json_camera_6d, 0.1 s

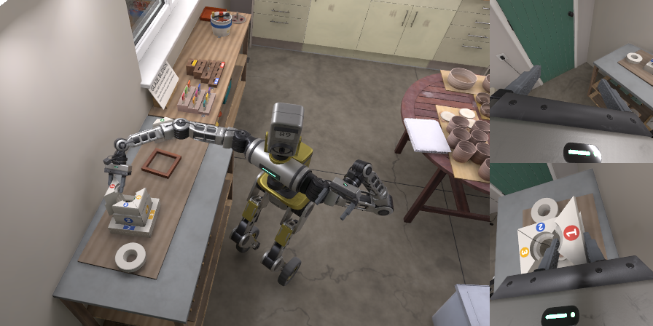R -599 121 1694, -15 99 8, -98 -16 8, 45. L 325 175 1392, -65 74 -19, -65 -40 65, 110. Base. Camera 1613, 4 -65 -75
{"right": {"position": [-0.599, 0.121, 1.694], "rotation": [-0.095, 0.063, -0.993, -0.984, -0.157, 0.084], "gripper": 0.045}, "left": {"position": [0.325, 0.175, 1.392], "rotation": [-0.398, -0.544, -0.739, -0.651, -0.400, 0.645], "gripper": 0.110}, "base": [0.000, 0.000, 0.000]}

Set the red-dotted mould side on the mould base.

{"right": {"position": [-0.597, 0.135, 1.701], "rotation": [-0.052, 0.073, -0.996, -0.993, -0.114, 0.043], "gripper": 0.034}, "left": {"position": [0.326, 0.175, 1.392], "rotation": [-0.397, -0.544, -0.739, -0.651, -0.401, 0.645], "gripper": 0.110}, "base": [0.000, 0.000, 0.000]}
